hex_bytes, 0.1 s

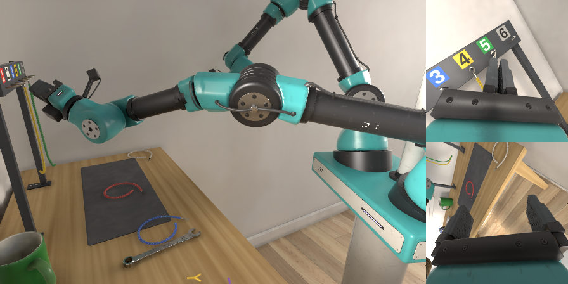R -16 194 1008, -76 60 -25, 18 56 81, 94. L -439 92 659, -88 -42 24, -13 69 71, 4. Camera 397, 0 34 94, 100 1 0

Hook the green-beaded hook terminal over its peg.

800800800800800800000800800800800800800FF1
